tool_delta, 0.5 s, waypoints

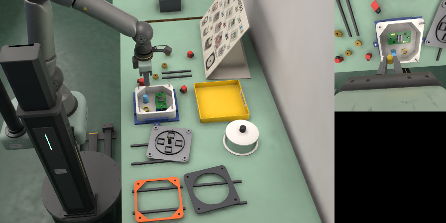R -107 998 1079, 0 100 0, 9 0 -100, 17. Base. Camera 1912, -2 74 68, 100 3 0

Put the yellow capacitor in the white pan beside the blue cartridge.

R488561542499499500483
